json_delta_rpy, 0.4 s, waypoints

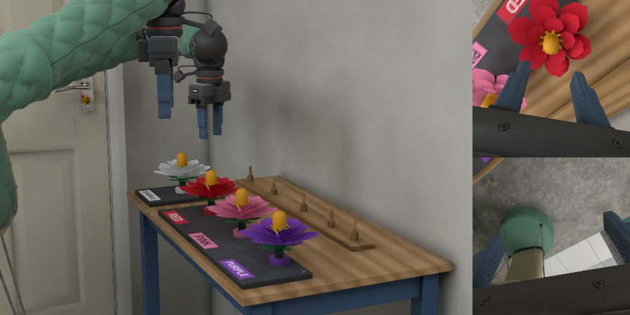R 547 -372 362, 0 0 -100, 0 -100 0, 110. L 627 161 217, 0 0 -100, 61 79 0, 46. Camera 612 -1720 565, 4 98 -21, 100 -4 -1

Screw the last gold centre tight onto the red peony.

{"right": {"position": {"x": 0.3, "y": 0.2, "z": -0.2}, "rotation": {"roll": -0.1, "pitch": 0.0, "yaw": 0.0}}, "left": {"position": {"x": 0.5, "y": 0.1, "z": 4.3}}}
